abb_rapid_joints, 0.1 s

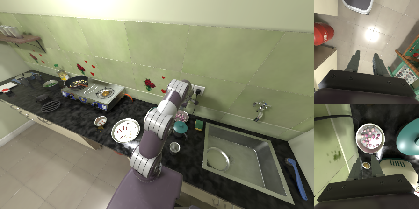R joints 100 40 22 70 15 34 -118, -1 -727 211, 10 -28 -96, -11 95 -29, 28. L joints 6 10 35 109 0 22 0, 389 220 205, 7 1 -100, -11 99 0, 39. Torso joints 810. Base. Head -69 46. Camera -29 -77 867, 25 -65 -72, -93 -36 0
T_ROB_R: MoveAbsJ [100.0,39.7,21.7,70.5,14.8,34.0,-118.4], vmax, fine, tool0;
T_ROB_R: g_MoveTo 27.6;
T_ROB_L: MoveAbsJ [5.7,10.0,35.2,109.0,0.2,21.6,0.2], vmax, fine, tool0;
T_ROB_L: g_MoveTo 39.2;
Set_torso [809.6];
Set_base [0.0,0.0,0.0];
Set_head [-68.7,45.7];

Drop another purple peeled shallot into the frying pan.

T_ROB_R: MoveAbsJ [100.1,40.7,21.5,69.8,14.8,34.7,-118.4], vmax, fine, tool0;
T_ROB_L: MoveAbsJ [5.7,10.0,35.2,109.0,0.1,21.6,0.3], vmax, fine, tool0;
Set_head [-68.6,45.7];
